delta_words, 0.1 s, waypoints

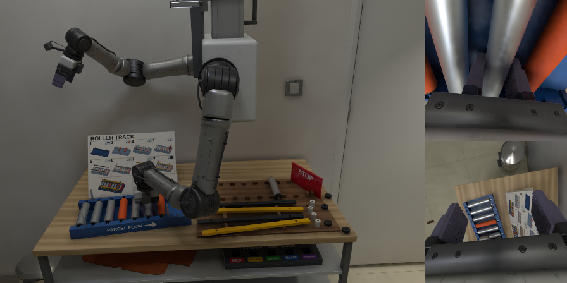R -590 270 1339, -50 87 -2, -3 0 100, 94. L -279 773 1190, 0 100 0, 99 0 17, 30. Base. Camera 810, -1 37 93, 100 3 0

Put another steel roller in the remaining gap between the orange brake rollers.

R tipaway 0 L up 2 tipaway 0 open 10 B500500500
